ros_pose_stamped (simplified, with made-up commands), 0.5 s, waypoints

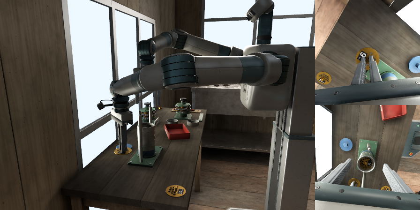R 598 107 1076, 0 0 -100, -100 8 0, 100. L 669 306 914, 0 0 -100, 65 -76 0, 11. Base. Camera 353 1205 1323, 17 -96 -23, -98 -17 -1
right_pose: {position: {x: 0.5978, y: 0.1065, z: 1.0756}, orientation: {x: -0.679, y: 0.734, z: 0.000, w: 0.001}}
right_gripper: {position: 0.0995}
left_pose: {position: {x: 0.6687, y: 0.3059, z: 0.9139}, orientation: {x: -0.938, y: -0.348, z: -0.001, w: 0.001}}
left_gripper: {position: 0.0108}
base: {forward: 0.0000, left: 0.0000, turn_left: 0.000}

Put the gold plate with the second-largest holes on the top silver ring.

right_pose: {position: {x: 0.5822, y: -0.0139, z: 1.0807}, orientation: {x: -0.679, y: 0.734, z: -0.001, w: 0.000}}
right_gripper: {position: 0.1055}
left_pose: {position: {x: 0.6583, y: 0.2011, z: 1.0011}, orientation: {x: -0.938, y: -0.348, z: 0.000, w: 0.001}}
left_gripper: {position: 0.0003}
base: {forward: -0.0002, left: 0.0000, turn_left: 0.000}
